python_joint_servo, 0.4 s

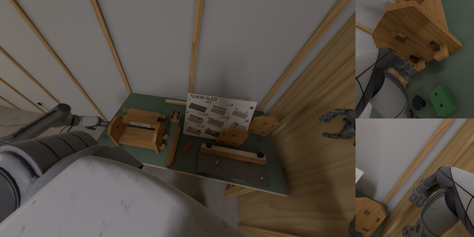R joints 24 32 -1 126 32 -80 15, 651 -298 1203, 39 10 -91, 88 24 40, 43, tips 14 21 134, 26 81 135, 7 81 135, -11 43 71. L joints -45 56 30 90 111 -54 -97, 213 724 913, 23 20 -95, -73 68 -4, 87, tips 10 -1 134, 25 -108 135, 7 -102 135, -11 -43 71. Torso joints 889. Base. Head 33 51. Camera 116 43 1582, 52 34 -78, 55 -84 0
right.servo_j([0.411, 0.564, -0.024, 2.196, 0.554, -1.400, 0.264])
right.gripper.move(0.043)
right.move_thumb(0.014, 0.021, 0.134)
right.move_index(0.026, 0.081, 0.135)
right.move_middle(0.007, 0.081, 0.135)
right.move_ring(-0.011, 0.043, 0.071)
left.servo_j([-0.786, 0.980, 0.526, 1.574, 1.931, -0.935, -1.701])
left.gripper.move(0.087)
left.move_thumb(0.010, -0.001, 0.134)
left.move_index(0.025, -0.108, 0.135)
left.move_middle(0.007, -0.102, 0.135)
left.move_ring(-0.011, -0.043, 0.071)
torso.move(0.889)
base.move(0.000, 0.000, 0.000)
head.move(0.577, 0.895)

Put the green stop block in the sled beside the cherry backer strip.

right.move_thumb(0.014, 0.021, 0.135)
right.move_ring(-0.011, 0.044, 0.071)
left.servo_j([-0.748, 0.959, 0.495, 1.536, 1.914, -0.934, -1.727])
left.gripper.move(0.070)
left.move_thumb(0.012, -0.007, 0.134)
left.move_index(0.025, -0.092, 0.136)
left.move_middle(0.007, -0.093, 0.135)
left.move_ring(-0.011, -0.043, 0.072)
